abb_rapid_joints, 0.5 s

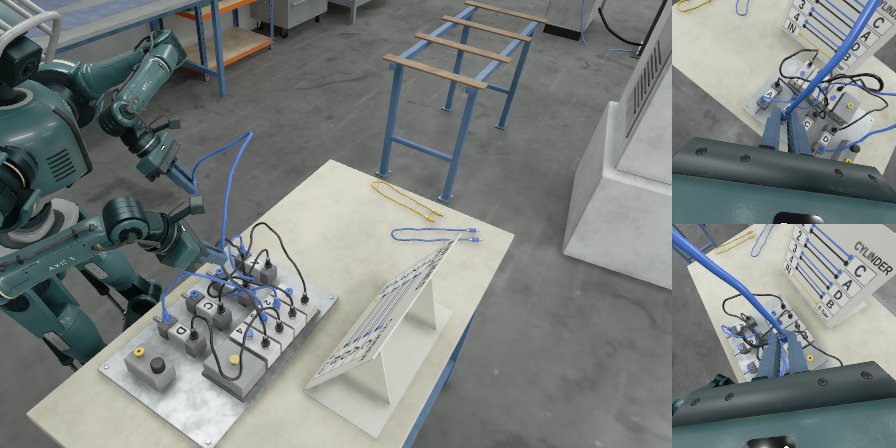R joints 112 75 -94 98 105 -65 -11, 527 -347 347, 56 37 -74, 56 -83 1, 12. L joints 115 0 -91 101 75 -88 96, 429 -102 326, 63 -6 -77, -10 -99 -1, 11. Torso joints 451. Base. Camera 693 -1026 1038, 6 75 -66, 100 -3 6
T_ROB_R: MoveAbsJ [112.0,75.3,-93.6,98.4,105.4,-64.7,-10.6], vmax, fine, tool0;
T_ROB_R: g_MoveTo 11.6;
T_ROB_L: MoveAbsJ [115.3,0.0,-91.2,101.2,75.4,-88.2,96.4], vmax, fine, tool0;
T_ROB_L: g_MoveTo 11.2;
Set_torso [451.1];
Set_base [0.0,0.0,0.0];

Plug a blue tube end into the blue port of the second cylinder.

T_ROB_R: MoveAbsJ [112.0,75.2,-93.6,98.4,105.3,-64.7,-10.4], vmax, fine, tool0;
T_ROB_R: g_MoveTo 0.3;
T_ROB_L: MoveAbsJ [115.3,0.2,-91.2,101.4,75.3,-88.1,96.4], vmax, fine, tool0;
T_ROB_L: g_MoveTo 0.0;
Set_base [-36.7,-38.0,1.7];
